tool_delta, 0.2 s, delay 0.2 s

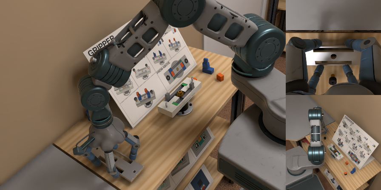R -184 695 553, 0 100 0, -10 0 99, 84, tips 0 -52 157, 52 0 158, 0 52 158, -52 0 158. Base. Camera 722, -9 64 77, 99 14 0

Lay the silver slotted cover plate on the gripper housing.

R498502490500500497483t500520495i469500491m500468491r532500491 B500500500
